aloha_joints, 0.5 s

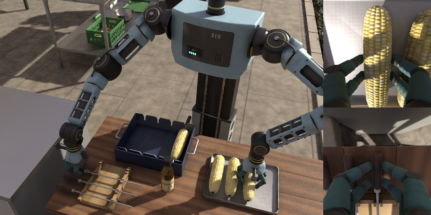R joints 47 34 -65 44 -118 64 -2, 528 -377 35, 2 -6 -100, -98 -19 0, 16, tips 18 -16 131, 19 16 131, -19 16 131, -19 -16 132. L joints 54 68 -119 117 -144 47 -3, 238 288 27, 1 0 -100, 21 -98 0, 42, tips 19 29 131, 19 -29 131, -19 -29 131, -19 30 131. Torso joints 928. Base. Camera 1095 347 1068, -68 -37 -64, -48 88 -1
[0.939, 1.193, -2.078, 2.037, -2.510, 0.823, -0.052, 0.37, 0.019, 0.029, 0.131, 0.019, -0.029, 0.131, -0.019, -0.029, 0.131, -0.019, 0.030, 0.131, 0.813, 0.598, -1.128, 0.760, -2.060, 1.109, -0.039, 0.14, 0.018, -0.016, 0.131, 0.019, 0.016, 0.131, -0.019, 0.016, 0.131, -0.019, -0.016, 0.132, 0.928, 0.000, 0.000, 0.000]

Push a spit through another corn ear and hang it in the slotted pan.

[0.939, 1.194, -2.077, 2.038, -2.511, 0.824, -0.051, 0.22, 0.019, 0.020, 0.128, 0.019, -0.015, 0.127, -0.019, -0.015, 0.127, -0.019, 0.015, 0.127, 0.812, 0.599, -1.128, 0.762, -2.060, 1.108, -0.038, 0.00, 0.019, 0.012, 0.115, 0.019, -0.025, 0.102, -0.019, -0.025, 0.101, -0.019, 0.026, 0.102, 0.928, 0.000, 0.000, 0.000]
